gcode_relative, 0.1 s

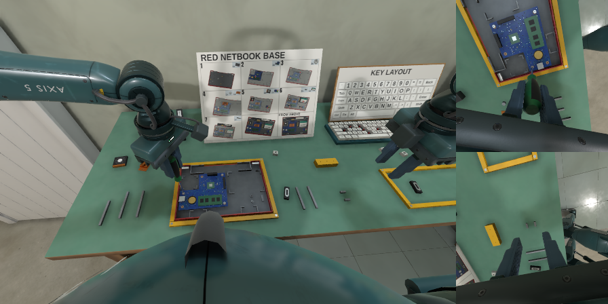R 325 -393 975, 0 0 -100, -100 0 0, 34. L 379 102 952, 1 0 -100, -86 50 -1, 22. Base. Head -5 48. Camera 108 -7 1298, 67 -6 -74, -9 -100 0

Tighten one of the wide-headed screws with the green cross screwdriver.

T2 G91 G1 X0.1 Y-0.2 Z1.0 A0.0 B0.0 C0.0 S0.0
